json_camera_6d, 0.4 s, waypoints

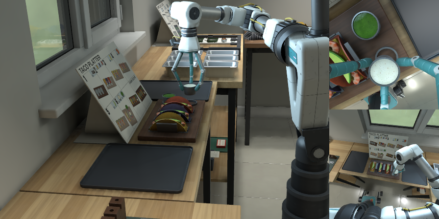R 100 -91 1665, 3 93 35, 94 -15 30, 48, tips 0 -30 200, 27 16 201, -26 16 200. Camera 614, -4 -93 -36
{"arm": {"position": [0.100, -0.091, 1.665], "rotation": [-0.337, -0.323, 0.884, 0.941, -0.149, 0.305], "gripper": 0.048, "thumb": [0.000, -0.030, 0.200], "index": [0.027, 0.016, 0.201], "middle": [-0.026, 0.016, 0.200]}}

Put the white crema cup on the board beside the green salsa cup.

{"arm": {"position": [0.103, -0.068, 1.681], "rotation": [-0.337, -0.329, 0.882, 0.941, -0.151, 0.303], "gripper": 0.034, "thumb": [0.000, -0.026, 0.199], "index": [0.022, 0.013, 0.199], "middle": [-0.020, 0.012, 0.199]}}
